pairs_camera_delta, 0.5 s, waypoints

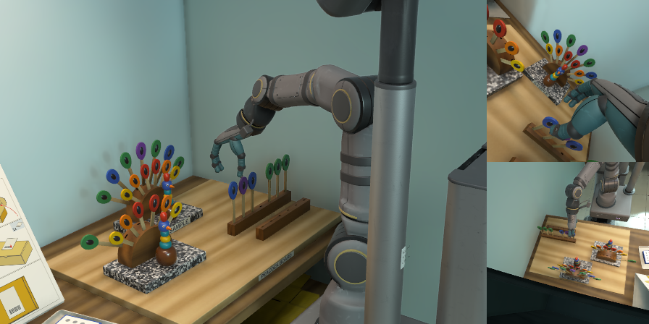R -32 17 1494, 2 94 35, -80 -20 56, 46, tips 12 10 104, 17 69 106, 3 69 105. Base. Camera 717, -2 -94 -35

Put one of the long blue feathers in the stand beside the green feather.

position x=+7 y=+0 z=+2 rotation rx=+0.0 ry=+0.1 rz=-0.2 grip=+1 thumb thumb_x=+0 thumb_y=+1 thumb_z=+0 index index_x=+0 index_y=+0 index_z=+0 middle middle_x=+0 middle_y=+1 middle_z=+0 | base forward=+0 left=+0 turn_left=+0.0
